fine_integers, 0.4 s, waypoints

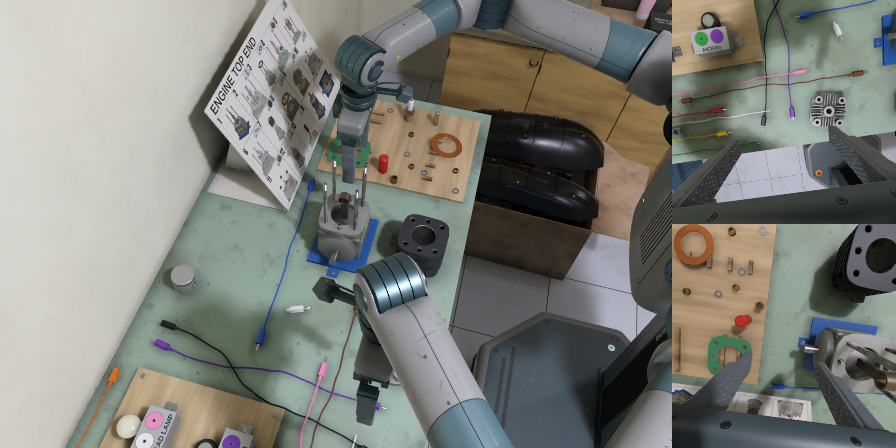R 670 -95 946, 1 0 -100, -1 100 0, 92. L 506 377 1032, 0 0 -100, 0 -100 0, 128. Base. Camera 466 737 1924, 16 -55 -82, -96 -29 0
66999,-9471,94627,-88,31363,-22,9195,50603,37746,103154,31409,16,-15,12800,0,0,0

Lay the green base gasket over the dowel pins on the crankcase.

70563,-19350,87658,-112,31390,-17,11023,50614,37769,103126,31420,18,-4,12800,2,-19,-2
